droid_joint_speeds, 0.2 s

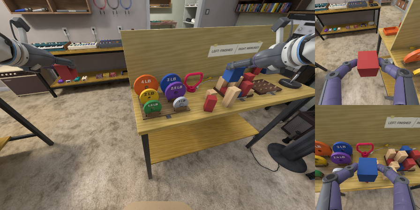R joints 133 56 -90 122 -76 -13 -122, 508 -287 264, 83 13 -55, 16 -99 0, 37, tips 0 -27 146, 0 27 146. L joints 150 51 -114 122 -74 -15 -106, 512 344 263, 84 9 -54, 11 -99 1, 37, tips 0 28 146, 0 -26 146. Torso joints 366. Base. Head 0 41. Camera 120 2 422, 75 0 -66, 0 -100 0

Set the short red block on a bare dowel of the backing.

[-0.01, 0.01, 0.00, -0.01, 0.01, 0.00, -0.01, 0.82, 0.000, 0.000, 0.000, 0.000, 0.000, 0.000, 0.00, -0.01, 0.00, -0.01, 0.00, 0.00, 0.00, 0.82, 0.000, 0.000, 0.000, 0.000, 0.000, 0.000, 0.000, 0.020, -0.064, -0.02, 0.00, 0.00]
